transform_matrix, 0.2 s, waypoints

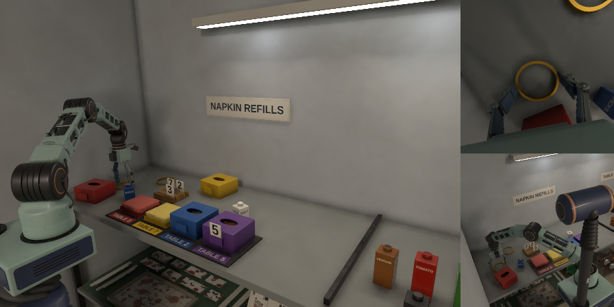R 551 404 15, 0 0 -100, 0 -100 0, 99. Base. Camera -323 -917 562, 77 58 -27, 60 -80 -3
matrix: 1.000 0.000 0.005 0.551 0.000 -1.000 -0.003 0.404 0.005 0.003 -1.000 0.015; gripper: 0.099
base: 0.000 0.000 0.000

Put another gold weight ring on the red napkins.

matrix: 1.000 -0.001 0.005 0.550 -0.001 -1.000 -0.003 0.400 0.005 0.003 -1.000 0.032; gripper: 0.094
